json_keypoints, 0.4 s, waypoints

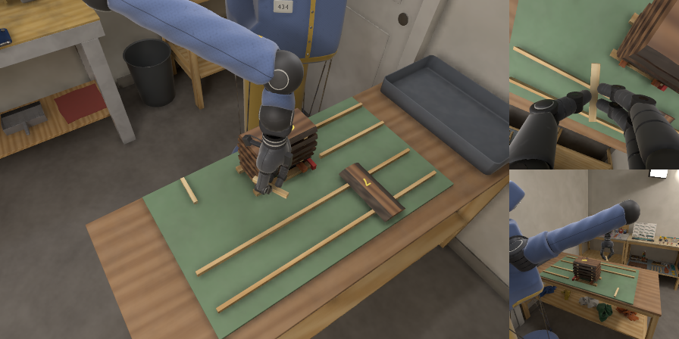R 765 -192 200, 2 0 -100, -76 65 -1, 8, tips 0 -16 175, 15 14 177, -15 14 178. Base. Camera 1326 -326 1032, -59 9 -80, 14 99 1
{"arm": {"points": [763.2, -191.6, 320.4, 776.0, -200.8, 200.7, 754.8, -182.9, 200.3], "thumb": [0.0, -15.9, 175.3], "index": [15.2, 14.4, 177.3], "middle": [-15.2, 14.4, 177.5]}, "base": [0.0, 0.0, 0.000]}

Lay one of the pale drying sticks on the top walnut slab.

{"arm": {"points": [665.1, -195.8, 367.9, 671.4, -204.6, 248.0, 660.3, -187.9, 247.9], "thumb": [0.0, 7.6, 164.6], "index": [15.2, -3.4, 169.7], "middle": [-15.2, -4.7, 169.6]}}
